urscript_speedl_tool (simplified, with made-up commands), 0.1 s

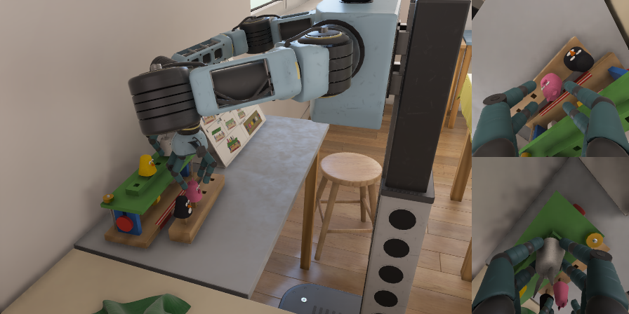R -208 490 981, -11 99 0, 92 10 39, 21, tips 21 -17 128, 19 20 130, -19 20 130, -19 -20 130. L -125 510 846, 0 100 1, -90 0 -44, 40, tips 18 28 131, 19 -28 131, -19 -28 131, -19 28 131. Base. Camera 631, -1 47 88, 100 3 0

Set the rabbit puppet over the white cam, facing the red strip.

right: speedl(in_tool([0.003, -0.006, -0.060, 0.00, 0.00, 0.00]), a=5)
right: rq_move(208)
right: set_thumb([0.000, 0.000, 0.000])
right: set_index([0.000, 0.000, 0.000])
right: set_middle([0.000, 0.000, 0.000])
right: set_ring([0.000, 0.000, 0.000])
left: speedl(in_tool([0.000, 0.000, 0.000, 0.00, 0.00, 0.00]), a=5)
left: rq_move(163)
left: set_thumb([0.000, 0.000, 0.000])
left: set_index([0.000, 0.000, 0.000])
left: set_middle([0.000, 0.000, 0.000])
left: set_ring([0.000, 0.000, 0.000])
set_base([0.000, 0.000, 0.00])
